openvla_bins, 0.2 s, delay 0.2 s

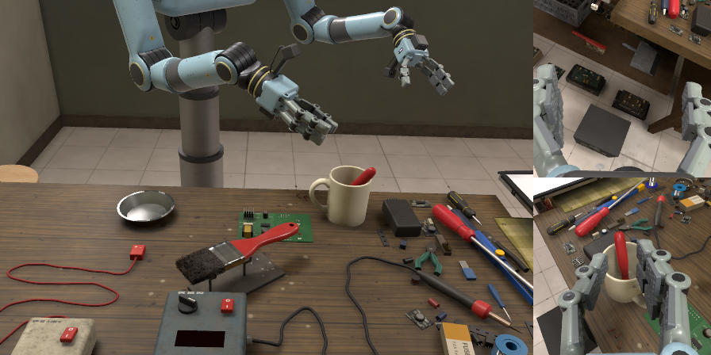R 113 -89 945, 76 60 -25, -54 38 -75, 30. L 398 -220 1245, 20 86 -47, -91 -1 -41, 104. Camera 567, 3 -86 -50

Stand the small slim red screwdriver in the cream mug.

127 127 128 128 128 128 72 128 128 128 128 128 128 255
